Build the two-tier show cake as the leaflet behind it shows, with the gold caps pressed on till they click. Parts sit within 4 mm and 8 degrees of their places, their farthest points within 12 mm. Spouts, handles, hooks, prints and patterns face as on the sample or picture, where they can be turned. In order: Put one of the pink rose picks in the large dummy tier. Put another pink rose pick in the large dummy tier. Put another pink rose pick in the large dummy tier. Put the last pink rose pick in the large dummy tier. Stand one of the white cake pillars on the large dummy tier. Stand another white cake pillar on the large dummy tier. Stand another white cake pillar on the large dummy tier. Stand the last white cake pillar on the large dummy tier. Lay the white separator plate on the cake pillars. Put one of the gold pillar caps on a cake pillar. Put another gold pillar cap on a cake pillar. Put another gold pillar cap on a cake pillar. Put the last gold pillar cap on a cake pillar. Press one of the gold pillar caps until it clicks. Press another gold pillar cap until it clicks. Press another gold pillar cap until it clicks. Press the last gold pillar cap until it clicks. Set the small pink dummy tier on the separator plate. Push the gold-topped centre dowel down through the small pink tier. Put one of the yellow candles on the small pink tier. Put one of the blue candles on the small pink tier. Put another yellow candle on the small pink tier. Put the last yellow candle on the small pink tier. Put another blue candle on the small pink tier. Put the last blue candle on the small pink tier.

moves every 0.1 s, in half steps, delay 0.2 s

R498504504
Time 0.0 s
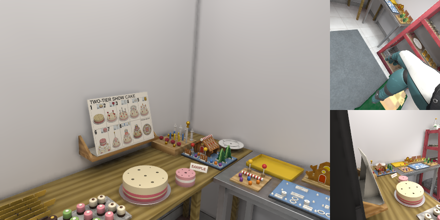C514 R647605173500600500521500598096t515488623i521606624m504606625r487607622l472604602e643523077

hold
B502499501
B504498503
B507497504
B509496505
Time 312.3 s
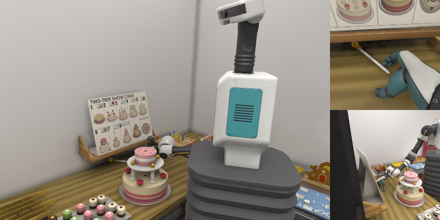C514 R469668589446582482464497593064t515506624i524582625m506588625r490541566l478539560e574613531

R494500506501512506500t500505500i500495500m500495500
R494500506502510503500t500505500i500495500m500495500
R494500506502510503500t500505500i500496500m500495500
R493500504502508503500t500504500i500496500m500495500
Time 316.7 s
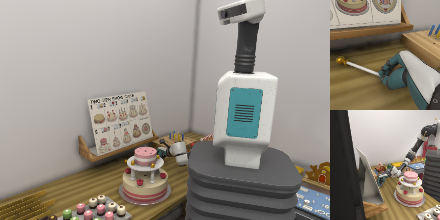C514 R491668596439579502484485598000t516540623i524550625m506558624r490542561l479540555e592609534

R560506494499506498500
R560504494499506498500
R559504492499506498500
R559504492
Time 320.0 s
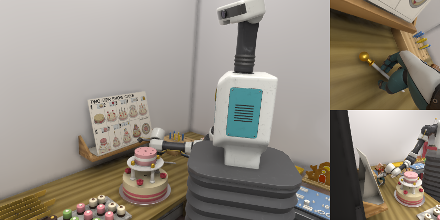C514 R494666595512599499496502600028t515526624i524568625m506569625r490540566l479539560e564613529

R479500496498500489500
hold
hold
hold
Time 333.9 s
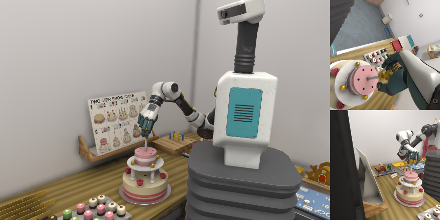C514 R484597521477597501475496403040t515519624i524574625m506575625r490540566l479539560e560598551

hold
R496502493i500496500m500495500
Rt500504500i500496500m500495500
R499502494t499504500i500496500m500495500
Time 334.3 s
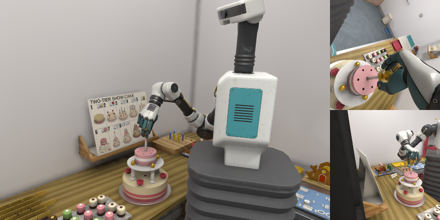C514 R484597521477597501475496403032t515523624i523571625m506570625r490540566l479539560e560598551

Ri500496500m500495500
Rt500504500i500496500m500495500
Rt500504500i500496500m500495500
Rt500504500i500496500m500495500
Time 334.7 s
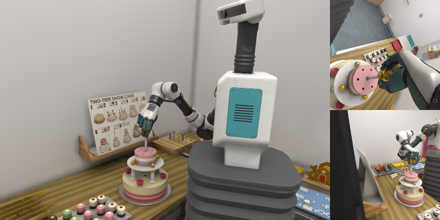C514 R483597521478597501475496403022t515528624i523566625m506564625r490540566l479539560e560598551

Rt500504500i500496500m500495500
Rt500504500i500496500m500495500
Rt500504500i500496500m500495500
Rt500505500i500495500m500494500
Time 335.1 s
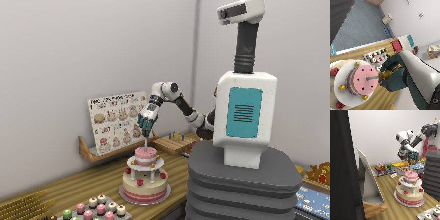C514 R484597521478597501475496403012t515533624i524561625m506558626r490540566l479539560e560598551

Rt500500499i500495500m500494499
Rt500500499i500495500m500494499
Ri500495500
Ri500495500
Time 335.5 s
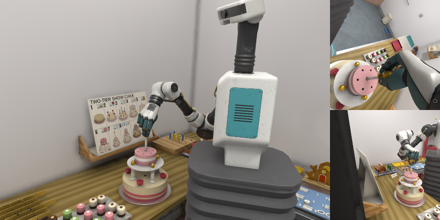C514 R483597521477597501475495403009t515531625i524555625m507555626r490540566l479539560e560598551

Rt500506499i500499499m499497498
Rt500511497i499499498m499495497r500500498l500501498
R499506494t501515496i499498498m499493496r500500497l501500497
R499508494l501501497
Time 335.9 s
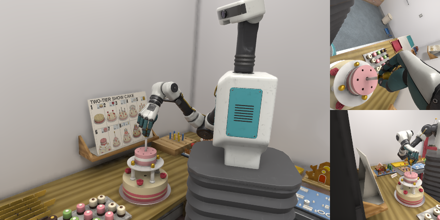C514 R483597521477597501475495403006t516532625i523552624m506554626r490540566l479539559e560598551

R500514493t500511497r500500497l501501497
R501522494r500500497
R501532494t499510497l500500498
R500542496r500500497l500500498
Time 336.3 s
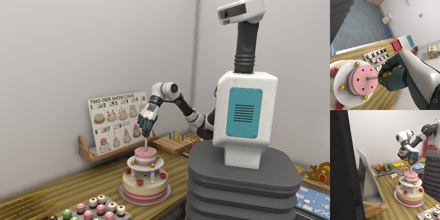C514 R483598521477597501475495403004t516534624i523551624m506554626r490540562l479540556e560598551

R500548496
R500546496r500501497l500501498
R501536497
hold
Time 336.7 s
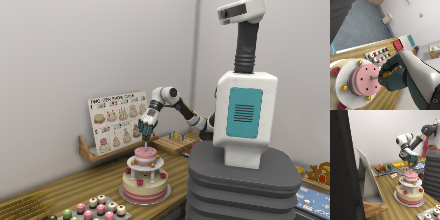C514 R484605521477597501475495403004t516533624i523551624m506554626r491540559l479540553e563602547

Rt498510497r499501498l500501498
hold
R501506494
Rr500502499
R501504494
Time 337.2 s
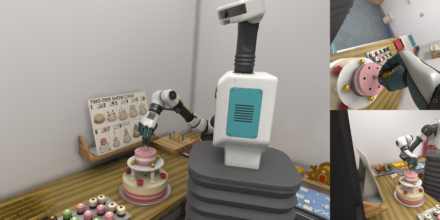C514 R484607521477597501475495403004t516533624i523551624m506554626r490542556l478542551e564603547

R500500496
hold
hold
R500506493t498506499i500499500m500494498
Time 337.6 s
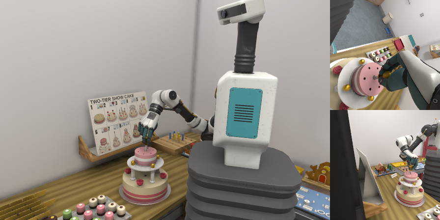C514 R484607521477597501475495403004t516534624i523551624m506554626r490543555l478542551e564603547

R500514493t498506498
R501520494m500495498r500500501
R500524496t498508498
R501524497t498510497i499499499m500494497
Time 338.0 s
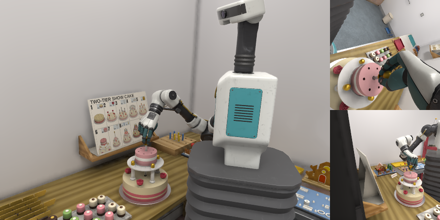C514 R484608521477597501475495403004t516533624i523551624m506554626r490543555l478542551e565603546

R500524496t498511497i499498499
R501520494r499500499
Rt499510497
R501508494
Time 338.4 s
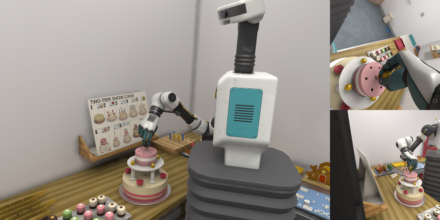C514 R484611521477597501475495403004t515533624i523551624m506554626r490543556l478542551e566605544

hold
hold
R498504492
R496502490
R495500489
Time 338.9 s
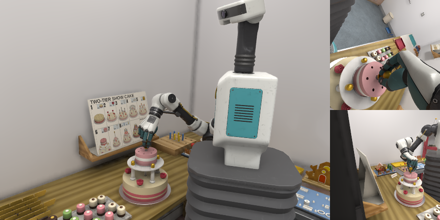C514 R484611521477597501475495403004t515533624i523551624m506554626r489543556l478542551e566605544

R498502489t499508497i500499499
R499512491t498507498m499494498
R500524493
R501534494m500496499
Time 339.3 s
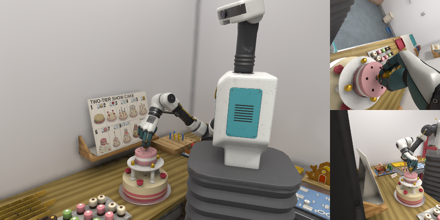C514 R483612521477597501475495403004t515533624i523551623m506554625r489543556l478542551e565606542

R502538496t499509497m500495498
Rt499510497
R501518494t501512496m500494497
Rt501508498i500501501m500496498r500500501l500500501
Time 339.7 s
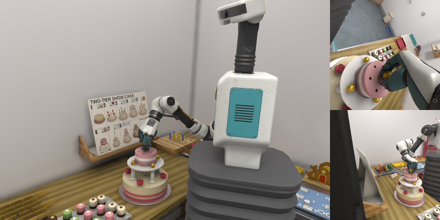C514 R483615521477597501475495403005t515532624i523550623m506553625r489543556l478542551e566608540

Rm500496499r500499502l501499502
Rr500499503l501499503
R501514497t500506498i501504501m500498499l501499502
R501508497t500498499i501512502m500508500r500500502l501499504
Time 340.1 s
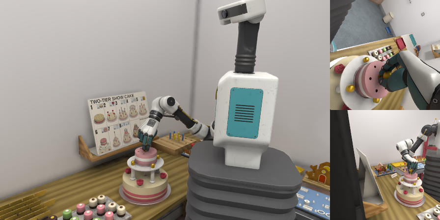C514 R483615521476597501475495403005t515532624i523550623m506553625r490542557l478541552e567608540

R501504497t500489500i503521502m500518500r501497504l500499503
R501502494t500486501i500521501m500521501r500499504
R500500496t500488501i501520501l500500502
R499500498t500493500i499514499r500500502
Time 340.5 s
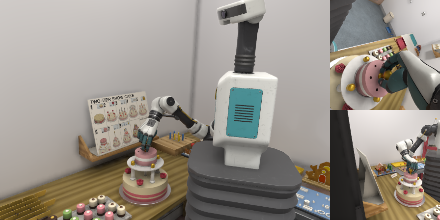C514 R483616521477597501475495403021t515527624i524563625m506565625r490541561l478540556e566607540

R496500500t500495500i500504500r500500502l500500502
R497498499t500498500i500498500r500500502
Rt500500501r500500502l500500502
Rt500501500i500497500
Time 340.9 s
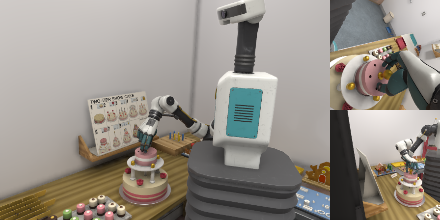C514 R483615522478597501475496403045t515517624i524578625m506576625r490541564l478540558e566607541

R500500493
Rl501499501
hold
hold
R499480494
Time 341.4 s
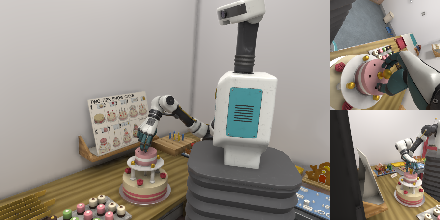C514 R483615522478597501475496403042t515518624i524575625m506576625r490540566l479539560e566606542

R499454494
R495428503502506499500
R495424515501514494500
R491444531502526492500
R490472544501534490500
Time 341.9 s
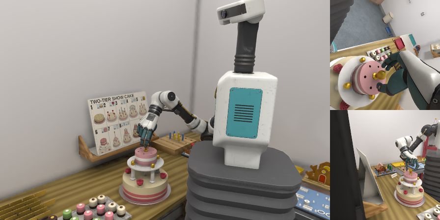C514 R483607523478597502474496403042t515518624i524575625m506576625r490540566l479539560e564603546

R489498551503540489500
R493508554502540487500
R495514553502540487500
R496516554502540487500
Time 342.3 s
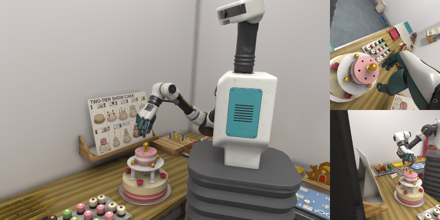C514 R481600531484599507455499411042t515518624i524575625m506576625r490540566l479539560e563594555

R499520555502540487500
R501524556502540487500
R504526556502540487500
R506526555503540489500
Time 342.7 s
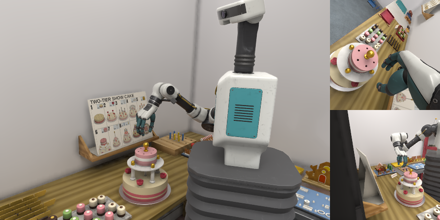C514 R481603544497599510431505428042t515518624i524575625m506576625r490540566l479539560e569589561

R508528556503540489500
R510528558503540489500
R512530558503540489500
R515532559503540489500
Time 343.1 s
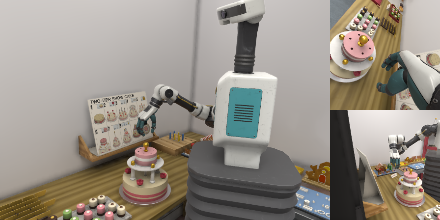C514 R482608556507599510415511449042t515518624i524575625m506576625r490540566l479539560e573585563

R518534559503542489500
R520532558504542491500
R522532559504542491500
R523532561504540491500
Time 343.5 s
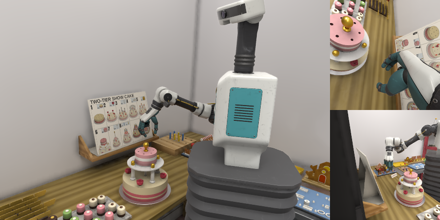C514 R485614567517598508405518473042t515518624i524575625m506576625r490540566l479539560e578582565

R526534561504540491500
R528532560505542492500
R532532560506542494500
R535532561506542494500
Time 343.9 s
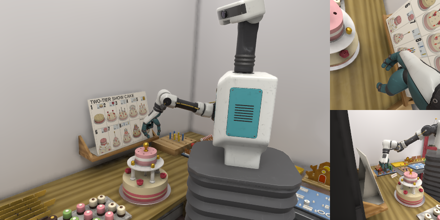C514 R489620580524597505403524499042t515518624i524575625m506576625r490540566l479539560e581580567

R537530564507542496500
R539530563507542496500
R540526565508542498500
R543526563508542498500
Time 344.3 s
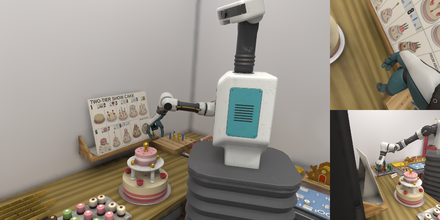C514 R495626592528596500407527527042t515518624i524575625m506576625r490540566l479539560e585576568

R544524564509542499500
R546522563509542499500
R547520565510542501500
R548518567511542503500
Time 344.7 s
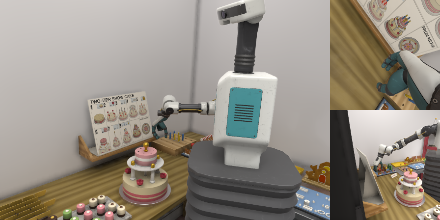C514 R501631604529596497419527552042t515518624i524575625m506576625r490540566l479539560e587573569

R550514566511542503500
R550512566510540505500
R551508565511540507500
R553506566514540508500
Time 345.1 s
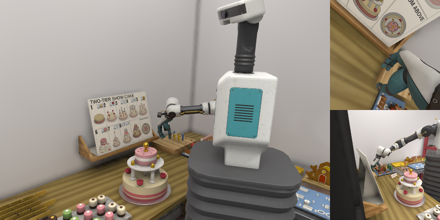C514 R509635617527596494436522573042t515518624i524575625m506576625r490540566l479539560e589571570

R551500565514540508500
R551498565513540510500
R551494565515540512500
R553492566515540512500
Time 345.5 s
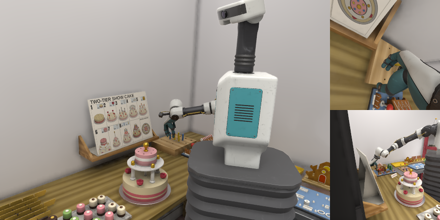C514 R516637631521598495456514589042t515518624i524575625m506576625r490540566l479539560e590569570

R553488566516538514500
R551486565515536517500
R552484562516536518500
R549486557515534517500
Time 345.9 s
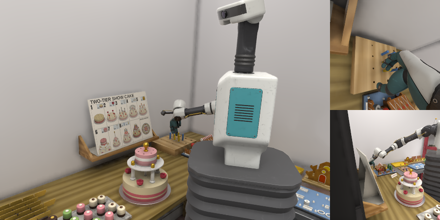C514 R522637643513599498476505597042t515518624i524575625m506576625r490540566l479539560e590570570

R541498543513526513500
R530510526508518509500
R520508509506508506500
R513500499
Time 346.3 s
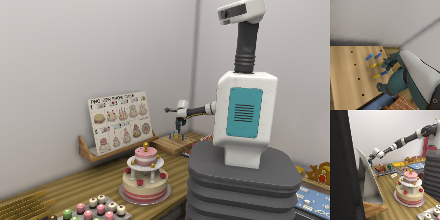C514 R529637655503600505497495600042t515518624i524575625m506576625r490540566l479539560e589571570

hold
hold
hold
R511498495t500505500i500495500m500495500
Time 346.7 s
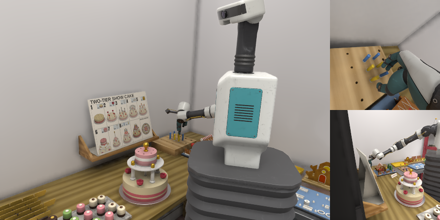C514 R529639657501600506501494600042t515518624i524575625m506576625r490540566l479539560e587575568

R511506495
R510514494501502502500i500495500m500495500
R509516492t500504500i500495500m500495500
R509526492t500504500i500495500m500495500
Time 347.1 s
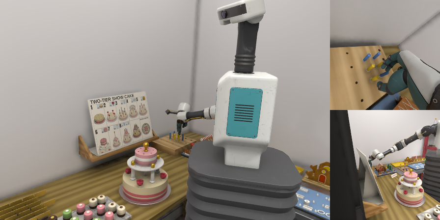C514 R530641658501600507501493600034t515522624i524571625m506571625r490540566l479539560e586576568

R509534492t500504500i500495500m500495500
R509532492t500504500i500495500m500495500
R507522493t500504500i500495500m500495500
Rt500504500i500495500m500495500
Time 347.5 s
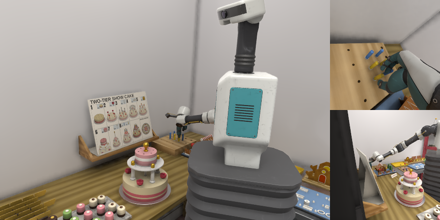C514 R530648658500600506501494600023t515527624i524565625m506565626r490540566l479539560e582584564

R509498492t500505500i500495500m500494500
Rt500505500i500495500m500494500
Rt500505500i500495500m500494500
Rt500505500i500495500m500494500
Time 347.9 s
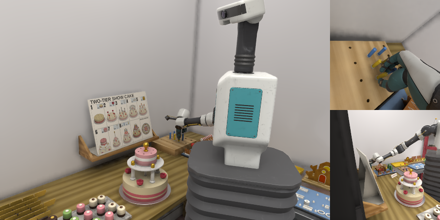C514 R529650657500600506501494600013t515531624i524559625m506559626r490540566l479539560e580585563

Rt500505500i500495500m500494500
Rt499500500i500494500m500499500
Rt500506498i499498499m500497498l500500499
Rt501511496i498497498m500496497r500500497l500500498
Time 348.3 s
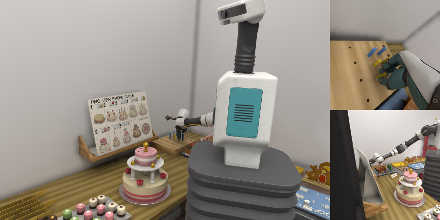C514 R529650657500600507501493600005t515534625i525554626m506554627r490540566l479539560e580585563

Rt501514496i498497498m499495497l501500497
Rt501510497r500500497
R510488494t500508498i499495498r500500497l501501497
R511488495r500500497
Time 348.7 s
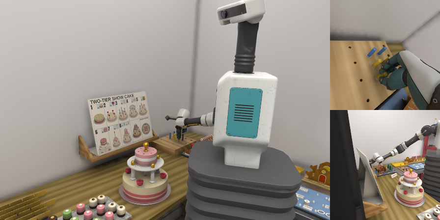C514 R529651657500600506501493600003t516536624i524555626m506554626r490540563l479539558e580585563

Rl500500498
Rt500508497r500500497l500500498
hold
Rr500501497l500501498
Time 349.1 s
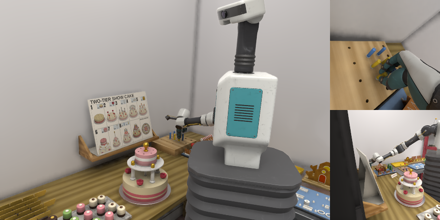C514 R530650658500600506501494600003t516536624i524554625m505554625r490540560l479539555e580585563

R509482492
R509464492
R509442488501498497500m500496498r500501499l500501498
R504426479499494494500
R491430459495486489500
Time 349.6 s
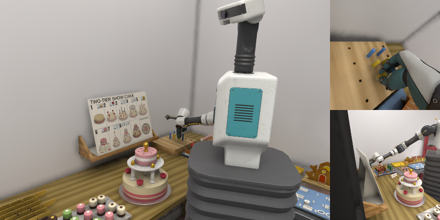C514 R529647658500600507501493600003t516536624i524554625m505553625r490541557l479540553e583581565

R475446436491478485500r499501499
R462464420488470484500
R455474412487466482500t500509497r499501499l500501500
R453476412488464484500t500511497i498494498m500495498
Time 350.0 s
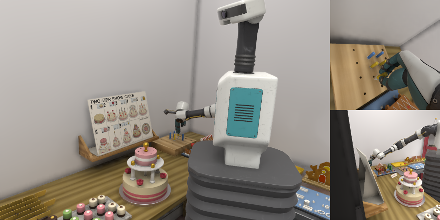C514 R525637649508600503490498599003t516536624i524554625m506553625r490542556l478541551e589572569

R451478408487462487500t499509497i499495498m500496498
R450476407488462491500
R450476407487460494500t500509497m500495498
R450474407488460496500t500508498i499496498m500496498
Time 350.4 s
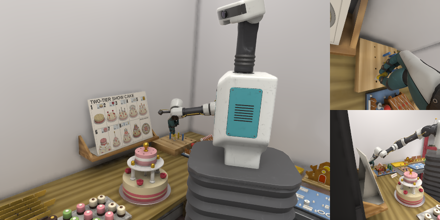C514 R515634633518598498467508594003t515536624i524554625m506554625r489543556l478542551e588572569

R448472408486460497500t500509497i498495498
R448472408487460498500m500495497
R448472408488460500500t500510497
R450472407490460504500
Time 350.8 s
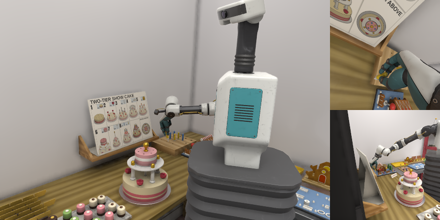C514 R505630616523597495444517581003t515536624i524554625m506554625r489543556l478542551e586576568

R450468407490460506500
R452468407490460506500
R453466409490460506500
R455466408491460508500
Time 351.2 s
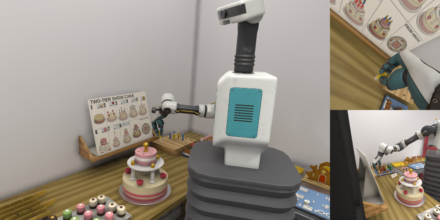C514 R495625601522597495427520565003t515536624i523555625m506554625r489543556l478542551e583580566

R458464409492460510500
R461464409493460511500
R463462410493460511500
R465462409493460511500
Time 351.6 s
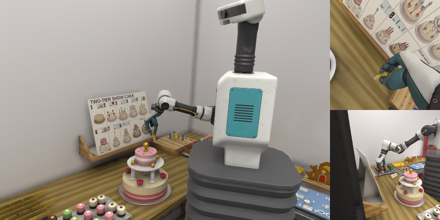C514 R486619584519598495411519542003t515536624i523555625m506554625r489543556l478542551e578586563

R467460408495460510500
R470462408496460512500
R472462409496460512500
R477462409495460515500
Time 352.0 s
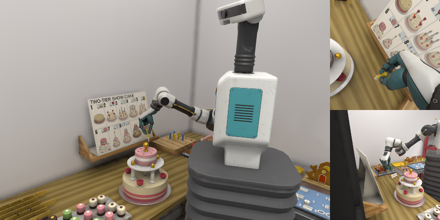C514 R479610566512599495402513514003t515536624i523555625m506554625r489543556l478542551e569593557

R479462409495460515500
R482464410497460514500
R487466410497460514500
R489468410498460513500
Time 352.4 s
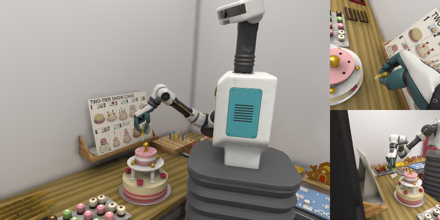C514 R474603550504600494401504488003t515536624i523555625m506554625r489543556l478542551e563598552

R495470412498458513500
R499472414499458510500
R504478415499458510500
R508484418501460509500
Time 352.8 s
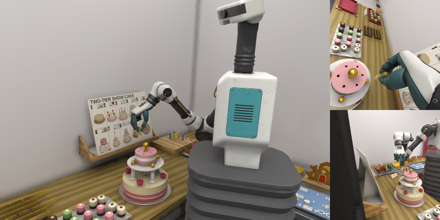C514 R473597534497600494408495462003t515536624i523555625m506554625r489543556l478542551e555602544

R515492421502458508500
R520502426503458505500
R527516434504460502500
R529532447504466500500
